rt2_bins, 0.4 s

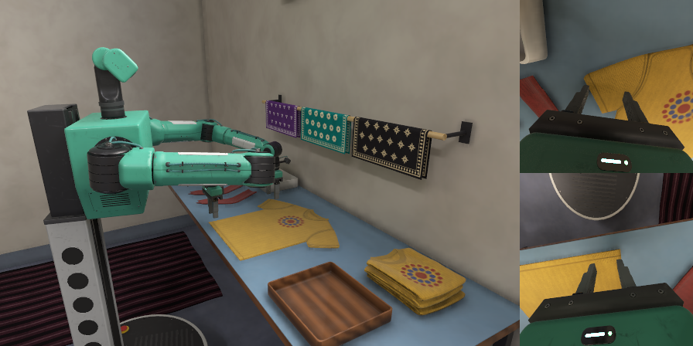R 358 98 57, -1 1 -100, -25 97 1, 39. L 644 248 49, -1 0 -100, 25 -97 0, 65. Base. Camera 278 -1190 637, 20 93 -31, 98 -22 -3

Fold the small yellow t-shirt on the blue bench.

0 128 128 109 128 128 128 165 129 129 109 128 129 128 139 128 128 128
